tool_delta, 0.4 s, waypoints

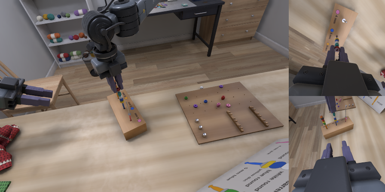R -360 321 348, 83 52 19, 22 0 -98, 30. L -135 343 402, 0 100 0, -81 0 -58, 16. Base. Camera 512, -7 70 71, 99 10 0

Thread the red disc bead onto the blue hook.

L502498510500500500511 B500500500
